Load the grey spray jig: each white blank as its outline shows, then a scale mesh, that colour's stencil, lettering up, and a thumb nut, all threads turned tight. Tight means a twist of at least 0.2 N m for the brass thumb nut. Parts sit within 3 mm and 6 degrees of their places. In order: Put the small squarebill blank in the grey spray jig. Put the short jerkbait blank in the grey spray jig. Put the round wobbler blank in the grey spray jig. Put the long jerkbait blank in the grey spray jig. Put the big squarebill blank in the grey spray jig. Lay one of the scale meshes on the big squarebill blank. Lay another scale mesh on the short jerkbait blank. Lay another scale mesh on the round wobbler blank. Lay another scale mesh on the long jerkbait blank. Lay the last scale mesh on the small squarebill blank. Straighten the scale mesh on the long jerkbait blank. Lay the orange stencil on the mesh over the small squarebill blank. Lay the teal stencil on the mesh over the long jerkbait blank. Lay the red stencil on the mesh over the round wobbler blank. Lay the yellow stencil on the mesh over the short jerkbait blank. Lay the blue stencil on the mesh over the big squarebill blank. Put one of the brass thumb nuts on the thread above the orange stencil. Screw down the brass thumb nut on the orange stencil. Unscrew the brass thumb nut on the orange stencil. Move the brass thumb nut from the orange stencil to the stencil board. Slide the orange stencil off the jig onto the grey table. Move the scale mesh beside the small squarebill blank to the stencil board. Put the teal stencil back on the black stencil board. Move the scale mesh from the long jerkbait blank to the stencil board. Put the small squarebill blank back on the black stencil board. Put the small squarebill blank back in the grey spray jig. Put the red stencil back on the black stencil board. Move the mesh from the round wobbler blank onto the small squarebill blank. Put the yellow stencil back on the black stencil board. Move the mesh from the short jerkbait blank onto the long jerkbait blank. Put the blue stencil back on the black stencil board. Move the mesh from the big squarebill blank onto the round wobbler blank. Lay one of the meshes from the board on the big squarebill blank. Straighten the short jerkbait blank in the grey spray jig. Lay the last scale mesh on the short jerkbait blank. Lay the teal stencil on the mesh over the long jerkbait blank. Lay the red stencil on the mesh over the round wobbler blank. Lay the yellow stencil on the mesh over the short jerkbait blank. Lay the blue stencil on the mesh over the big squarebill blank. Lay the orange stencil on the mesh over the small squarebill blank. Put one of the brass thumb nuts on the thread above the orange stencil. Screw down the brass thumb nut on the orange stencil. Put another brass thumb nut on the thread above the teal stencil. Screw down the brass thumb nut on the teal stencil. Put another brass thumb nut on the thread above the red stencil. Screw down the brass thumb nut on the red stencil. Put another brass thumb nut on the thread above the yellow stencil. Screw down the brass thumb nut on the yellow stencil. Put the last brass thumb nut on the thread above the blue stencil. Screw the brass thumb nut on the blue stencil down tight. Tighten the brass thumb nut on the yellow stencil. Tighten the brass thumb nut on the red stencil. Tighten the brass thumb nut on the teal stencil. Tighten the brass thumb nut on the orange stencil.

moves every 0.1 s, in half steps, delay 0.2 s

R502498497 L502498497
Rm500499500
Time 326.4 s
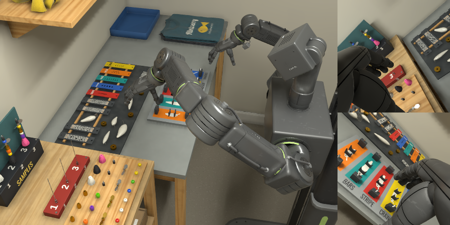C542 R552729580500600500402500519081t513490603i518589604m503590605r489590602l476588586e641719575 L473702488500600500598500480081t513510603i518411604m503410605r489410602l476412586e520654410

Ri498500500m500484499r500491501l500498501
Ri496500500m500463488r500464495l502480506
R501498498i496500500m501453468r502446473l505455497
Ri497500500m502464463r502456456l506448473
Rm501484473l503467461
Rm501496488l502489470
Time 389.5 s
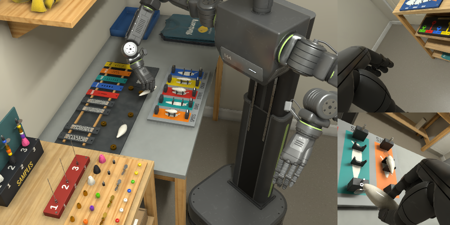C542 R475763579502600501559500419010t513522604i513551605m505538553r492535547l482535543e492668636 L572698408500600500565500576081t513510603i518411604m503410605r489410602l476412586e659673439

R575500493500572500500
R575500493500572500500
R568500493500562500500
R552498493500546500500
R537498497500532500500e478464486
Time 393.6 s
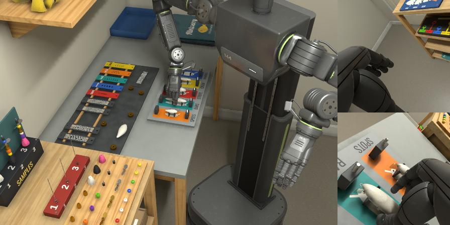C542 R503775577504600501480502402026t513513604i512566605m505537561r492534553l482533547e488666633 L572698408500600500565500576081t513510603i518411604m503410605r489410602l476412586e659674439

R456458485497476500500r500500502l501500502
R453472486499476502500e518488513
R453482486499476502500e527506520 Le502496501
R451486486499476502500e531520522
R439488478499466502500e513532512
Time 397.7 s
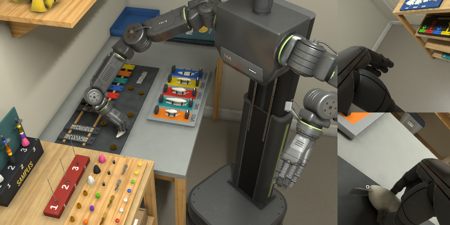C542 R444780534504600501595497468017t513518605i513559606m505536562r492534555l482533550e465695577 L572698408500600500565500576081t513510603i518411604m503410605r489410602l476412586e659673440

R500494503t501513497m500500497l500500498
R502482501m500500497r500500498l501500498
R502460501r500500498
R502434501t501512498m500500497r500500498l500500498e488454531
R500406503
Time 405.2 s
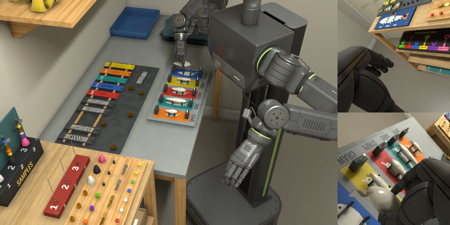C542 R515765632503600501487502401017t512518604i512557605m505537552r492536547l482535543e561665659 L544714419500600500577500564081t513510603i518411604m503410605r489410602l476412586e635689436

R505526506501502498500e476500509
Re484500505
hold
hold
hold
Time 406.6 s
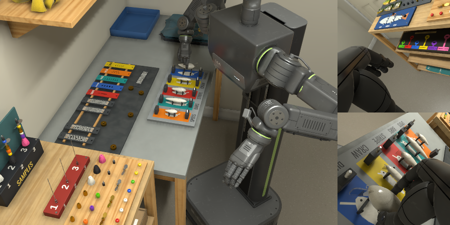C542 R518770634503600502484502401017t513518604i512557605m505537552r492536547l482535543e557665660 L543714420500600500577500564081t513510603i518411604m503410605r489410602l476412586e635689436

R499526502
R500530500
R498530499
R500526500
R500520500
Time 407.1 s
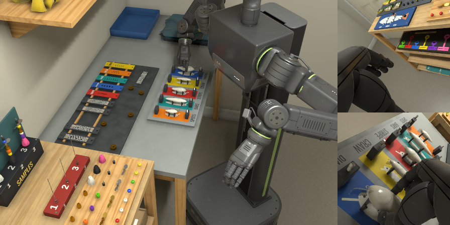C542 R517775634503600502484502401017t513518604i512557605m505537552r492536547l482535543e556669662 L543714420500600500577500564081t513510603i518411604m503410605r489410602l476412586e635689436

hold
R500506500t500509498i502492498
Rt500503500i501497500
Rt500499500i500501500
Ri500502500
Rt500499500i500502500
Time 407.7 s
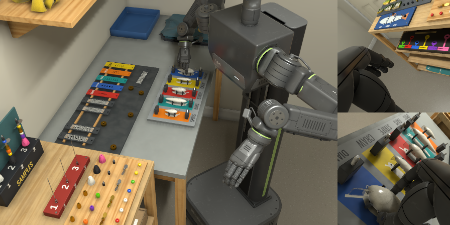C542 R517778635503600502484502401018t513517604i513558605m505537552r492536547l482535543e555671662 L543714419500600500577500564081t513510603i518411604m503410605r489410602l476412586e635689436

Rt500498500i500503500
Rt500495500i500507500m500500502r500499501l500500501
Rt500495500i500507500m500499505r500497503
Rt500497500m500499507r500499505l500498504
Rm500499506r500499504l500499503
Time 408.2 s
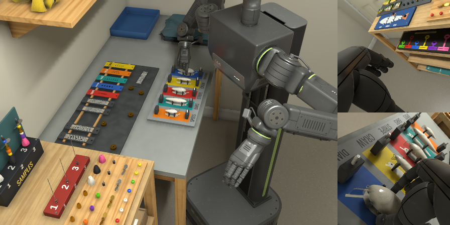C542 R517778635503600502484502401026t513512604i513565605m505537554r492535548l482535543e555672662 L543714420500600500577500564081t513510603i518411604m503410605r489410602l476412586e635689436

R500492500t500497500i500504500m500500505l501498505
R500478500r500501503
R490458493498500499500r500501503l501499503
R476438482m500500501
R448432462l500500501e470450498
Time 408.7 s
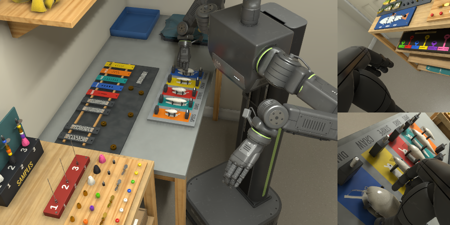C542 R517775634503600502484502401032t513509604i513570605m505536562r492534553l482533549e556669661 L543714420500600500577500564081t513510603i518411604m503410605r489410602l476412586e635689436

R419440438500502500500r500499501
R393458416
R379476404499502502500
R371488398498504503500
R371494395
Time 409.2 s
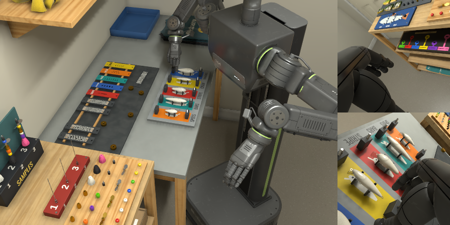C542 R500764621504600502484503401032t513509604i513570605m505536562r492534555l482533550e541662662 L543714419500600500577500564081t513510603i518411604m503410605r489410602l476412586e635689436

R371498395498504503500
R372500394498504503500
R369500394498504503500
R371500392498506503500
R371500395496506505500
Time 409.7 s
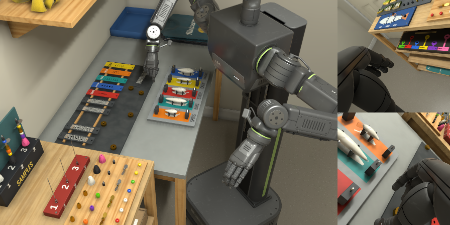C542 R473763599504600501482502402032t513509604i513570605m505536562r492534555l482533550e512670660 L543714419500600500577500564081t513510603i518411604m503410605r489410602l476412586e635689436

R371498395496506505500
R370498397
R370498397498506503500
R370498397499506504500
R370498397
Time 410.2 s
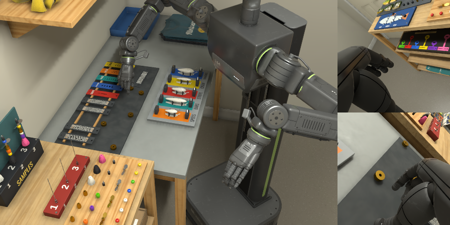C542 R445764577503600499479500402032t513509604i513570605m505536562r492534555l482533550e490687650 L543714419500600500577500564081t513510603i518411604m503410605r489410602l476412586e635689436

R371498398499504504500
R371498398499504504500
R371500398499504504500e424548367
R371506398499504504500e430542349
R384518408e440530345
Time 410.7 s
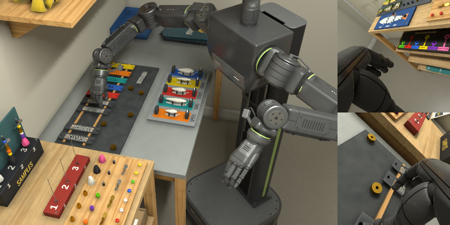C542 R418764555502600499476499403032t513509604i513570605m505536562r492534555l482533550e473702627 L543714419500600500577500564081t513510603i518411604m503410605r489410602l476412586e635689436

R405536423e459532346
R436546448e478526375
R466548472
R487538491500502503500
hold
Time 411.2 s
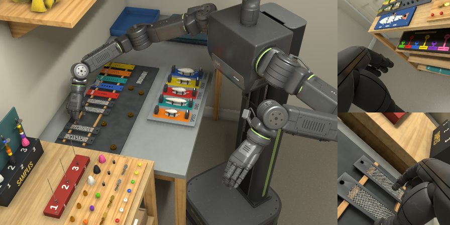C542 R399771539501600498475498403032t513509604i513570605m505536562r492534555l482533550e465709598 L543714419500600500577500564081t513510603i518411604m503410605r489410602l476412586e635689436

hold
hold
R502500501
hold
hold
hold
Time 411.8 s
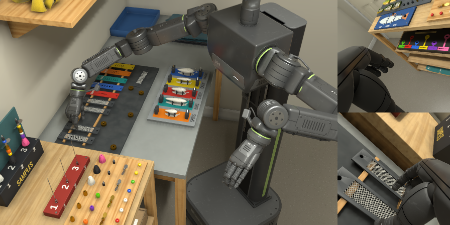C542 R399774539500600498474498403032t513509604i513570605m505536562r492534555l482533550e465710596 L543714419500600500577500564081t513510603i518411604m503410605r489410602l476412586e635689436

R503498502
R505496504
hold
hold
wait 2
Ri500501500m500500501
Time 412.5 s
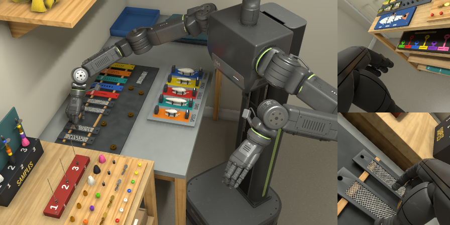C542 R399774539500600498474498403032t513509604i513570605m505536562r492534555l482533550e465710597 L543714419500600500577500564081t513510603i518411604m503410605r489410602l476412586e635689436

Rt500496501i502506501m499501510
Rt500489501i504513501m499511529
Rt500484499i505514500m499535539
Rt500485498i506512498m501546532
Rm501538515
Rm501525502
hold
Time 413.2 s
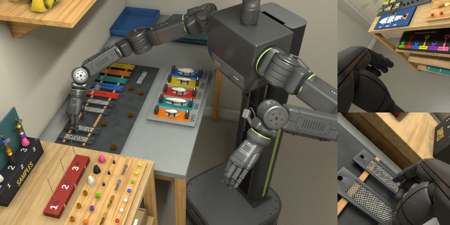C542 R399774539500600498474498403075t513492604i519586605m505573605r492534555l482533550e465710597 L543714419500600500577500564081t513510603i518411604m503410605r489410602l476412586e635689436

Ri500503499
Rt500505501i500496500m500493500
Rt500511501i500490500m500488500
R500498503498500499500t500514501i500489500m500488500
Rt500513500m500488500
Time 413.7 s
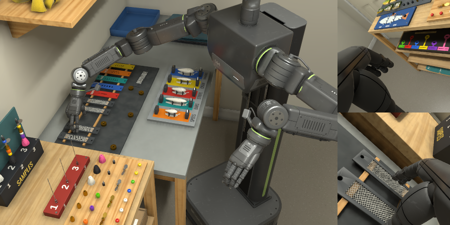C542 R399774539500600498474498403080t513492604i520584606m505585605r492534555l482533550e465710597 L543714419500600500577500564081t513510603i518411604m503410605r489410602l476412586e635689436

Rt500506500i500493499m500495500
Rt500506500i500496500m500495500
Rt500502500i500501500m500499500
Rt500507500i500499500m500497500
Rt500501500i500498500
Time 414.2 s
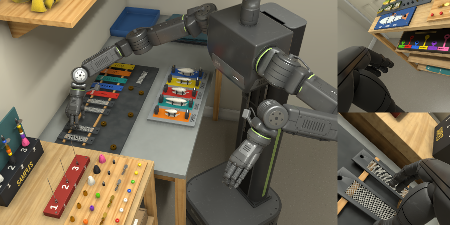C542 R399774539501600498474498403053t513507604i520571605m505572605r492534555l482533550e465710596 L543714419500600500577500564081t513510603i518411604m503410605r489410602l476412586e635689436

Rt500504500
Rt500499500
hold
R503504500
R505512496500500503500
R505520496
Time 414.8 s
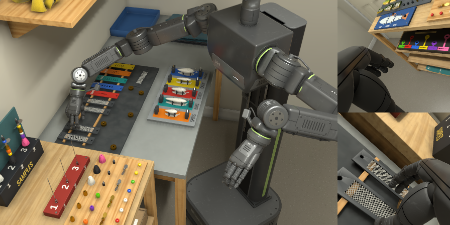C542 R399774539501600498474498403048t513510604i520570605m505570605r492534555l482533550e465710596 L543714419500600500577500564081t513510603i518411604m503410605r489410602l476412586e635689436

R506524499
R504526501
R503524500
R502520501
R502512501
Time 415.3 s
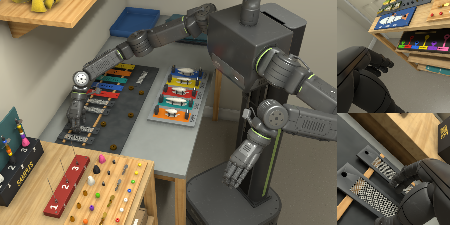C542 R399779539500600498474498403048t513509604i520570605m505570605r492534555l482533550e466713594 L543714419500600500577500564081t513510603i518411604m503410605r489410602l476412586e635689436

R502506501t500505500i500495500m500495500
hold
R502500501501500498500i500495500m500495500
Rt500504500i500495500m500495500
Rt500504500i500495500m500495500
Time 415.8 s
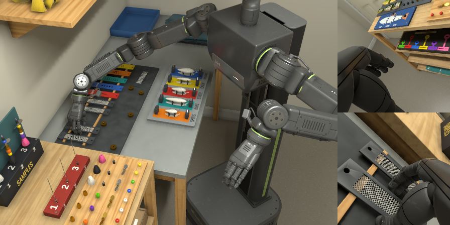C542 R399781539500600498474498403039t513513605i520565605m505565605r492534555l482533550e466714592 L543714419500600500577500564081t513510603i518411604m503410605r489410602l476412586e635689436

Ri500495500m500495500
Rt500501500i500499500m500499500
R503498502t500507499i500498499m500498499r500500499l500500499
Rt500512498i500496499m500496498r500500498l500500498
Rt501513498i499494499m500495498r500500497l501500498
R502496501t501513498i499493499m500493498l501500498
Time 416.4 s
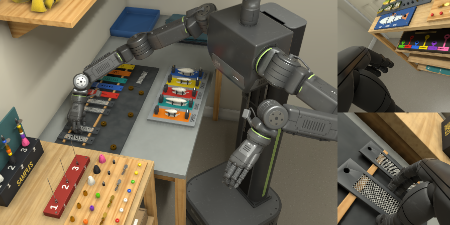C542 R399781539500600499474499403035t513515605i520562605m505562605r492534555l482533550e466713592 L543714419500600500577500564081t513510603i518411604m503410605r489410602l476412586e635689436

R502482501r500500498l501500498
R504466505r500500498l500500498
R515442516r500500498l500500498
R535424530
R566422556r500500498l500500498e518456637
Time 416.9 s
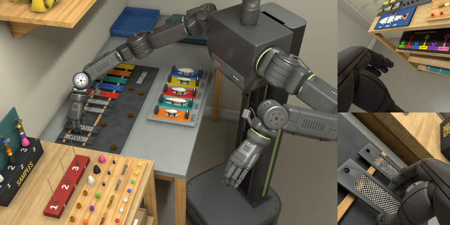C542 R399778539500600499474499403034t513515605i520562605m505562605r492534551l483533546e466712597 L543714419500600500577500564081t513510603i518411604m503410605r489410602l476412586e635689436

R596434578e538452657
R619456595498500499500e556450660
R631472601r499501499l500501499e568450647
R635486604e578440634
R635492604
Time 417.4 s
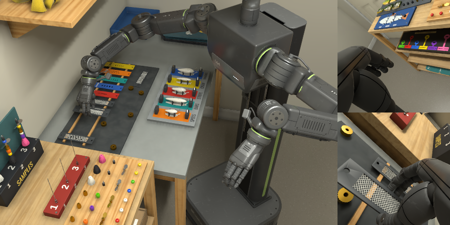C542 R416764553499600499474498404034t513515605i520562605m505562605r492533549l482533544e474701629 L543714419500600500577500564081t513510603i518411604m503410605r489410602l476412586e635689436

R633498605
R632500604r500501499l500501499
R633500605
R633500605500498497500
R632500604
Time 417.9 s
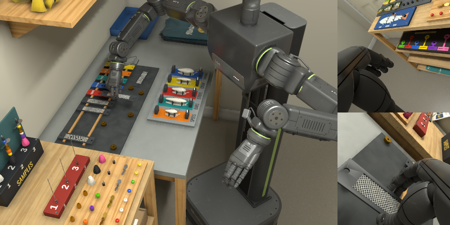C542 R443763575499600498474498403034t513515605i520562605m505562605r491535548l482534543e492685651 L543714419500600500577500564081t513510603i518411604m503410605r489410602l476412586e635689436

R632500604
R631500606
R629500608
R631500606
R633500605
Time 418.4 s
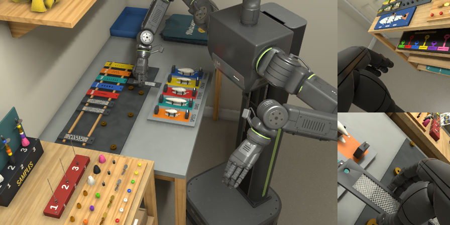C542 R471763598500600498475498403034t513515605i520562605m505562605r492535547l482535543e514667661 L543714419500600500577500564081t513510603i518411604m503410605r489410602l476412586e635689436

R633502605
R633502603
R630502600
R625502597
R606508583e589486471
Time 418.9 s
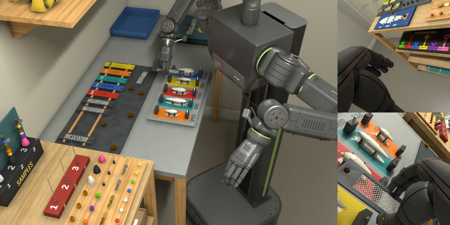C542 R499763621499600498474498403034t513515605i520562605m505562605r492535547l482535543e550664662 L543714420500600500577500564081t513510603i518411604m503410605r489410602l476412586e635689436

R581516565e549490481
R548524540e516500495
R522528521e500512503
R507522508
hold
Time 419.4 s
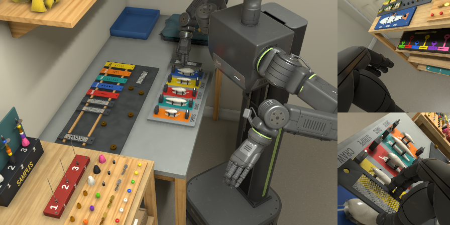C542 R517766635500600498474498403034t513515605i520562605m505562605r492535547l482535543e562664658 L544714419500600500577500564081t513510603i518411604m503410605r489410602l476412586e635689436

hold
hold
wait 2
R497502500
hold
hold
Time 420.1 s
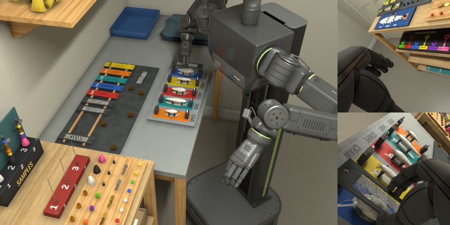C542 R517768635500600498475498403034t513515605i520562605m505562605r492535547l482535543e562665659 L543714420500600500577500564081t513510603i518411604m503410605r489410602l476412586e635689436

hold
R500502500498500499500
R498506499500502497500
R498508499
R498510499
R500512500
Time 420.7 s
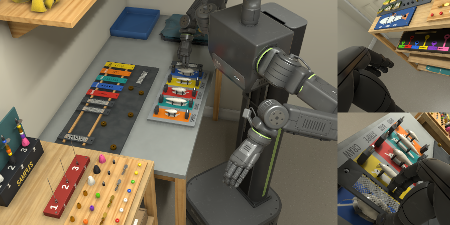C542 R517769635501600498474498403034t513515605i520562605m505562605r492535547l482535543e561665659 L543714420500600500577500564081t513510603i518411604m503410605r489410602l476412586e635689436

R500512500t502513497i500494499m499494499r500501499l500501500
R500512500
R500512500
R500512500
R500512500t501510499i499495499m500496499
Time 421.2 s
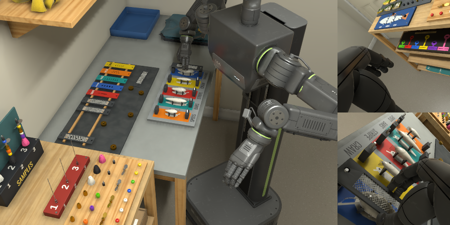C542 R517772635501600498474498404034t513516604i520562605m505562605r492536547l482535543e560667660 L543714420500600500577500564081t513510603i518411604m503410605r489410602l476412586e635689436

R500508500498500499500t500503500i500498500m500498500
Rt500499500i500501500m500501500
R500502500500500497500t500499500
Rt500498500i500502500m500502500
Rt500498500i500503500m500503500
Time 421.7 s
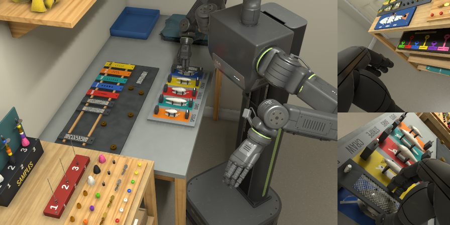C542 R517773635502600497474498404036t513514605i520563606m505563606r492536547l482535543e559669660 L543714420500600500577500564081t513510603i518411604m503410605r489410602l476412586e635689436

Rt500495500i500506500m500506500r500499501l500499501
Ri500506500m500506500l501498504
Rr500498505l500499503
Rt500501500i500499500m500500499r500499504l501499504
R497490500i500498500l500499503
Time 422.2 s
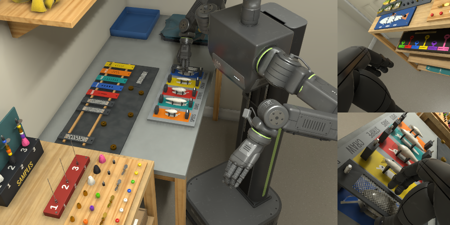C542 R517774635503600497474498404047t513509605i520569606m505569606r492535548l482534545e559669660 L543714420500600500577500564081t513510603i518411604m503410605r489410602l476412586e635689436

R497478500r500500502l501499503
R488462499
R472452494r500500502
R438452487t499500500l500500501
R401462479r500500502l500500501e437486515
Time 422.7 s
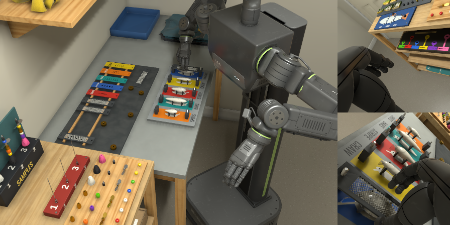C542 R516769635503600498474498404045t513511605i520568606m505568605r492534553l482533549e559665660 L543714420500600500577500564081t513510603i518411604m503410605r489410602l476412586e635689436

R370476471499500502500e403502523
R353488467r500500502
R347496462500500503500r500500501
R346498456
R347498448
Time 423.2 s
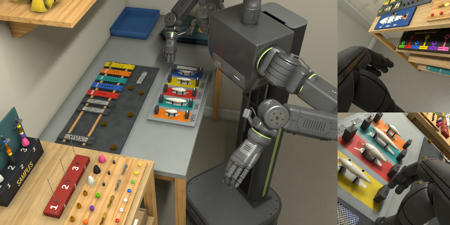C542 R493763630503600497474498403045t512511605i520568606m505568605r492534555l482533550e540665663 L543714420500600500577500564081t513510603i518411604m503410605r489410602l476412586e635688436

R351498440
R354500432499500504500
R356500426
R362500418
R367498410
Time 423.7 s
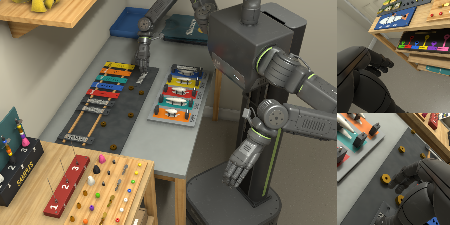C542 R461763618502600498475498403045t512511605i520568606m505568605r492534555l482533550e514674661 L543714420500600500577500564081t513510603i518411604m503410605r489410602l476412586e635688436

R373498402
R378498396502500504500
R384498390
R390498387
R394502385
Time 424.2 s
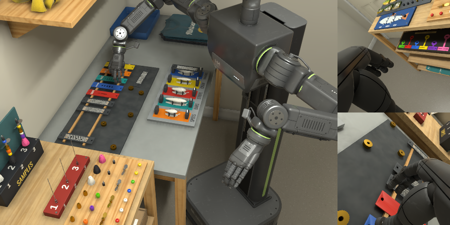C542 R433763598502600498475498403045t512511605i520568606m505568605r492534555l482533550e491686650 L543714420500600500577500564081t513510603i518411604m503410605r489410602l476412586e635688436

R398508383
R411522395
R428538412501500506500
R454546441
R477546471
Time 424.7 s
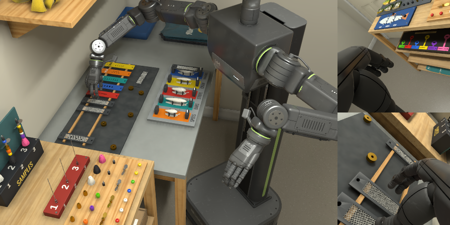C542 R411765573501600498475498403045t512511605i520568606m505568605r492534555l482533550e473697630 L543714419500600500577500564081t513510603i518411604m503410605r489410602l476412586e635688436

R492534491
hold
hold
hold
hold
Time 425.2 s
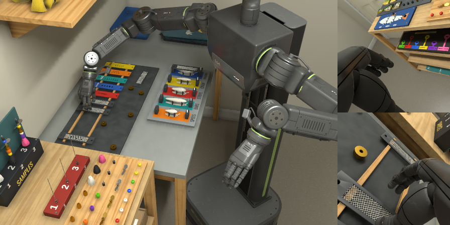C542 R407773568499600498475498403045t512511605i520568606m505568605r492534555l482533550e471701624 L543714420500600500577500564081t513510603i518411604m503410605r489410602l476412586e635689436

hold
hold
hold
R504498501
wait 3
R503510502498502499500t500499500i500501500m501501501
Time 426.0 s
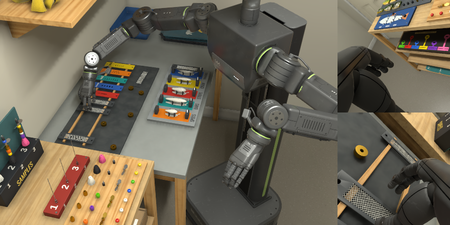C542 R407773568499600498475498403045t512511605i520568606m505568605r492534555l482533550e471701624 L543714419500600500577500564081t513510603i518411604m503410605r489410602l476412586e635688436

R505520504
R505528504
R502530504
R502528501e495510486
R502522501
R501514498
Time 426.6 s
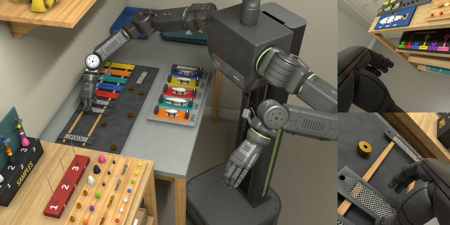C542 R408778568500600498474498403047t512510605i520568606m506569606r492534555l482533550e471704622 L543714419500600500577500564081t513510603i518411604m503410605r489410602l476412586e635689436

R502508501t500503500i500497500m500497500
R500504503501500498500t500505500i500495500m500494500
hold
R502500501500500497500t500505500i500494500m500494500
Rt500504500i500494500m500494500
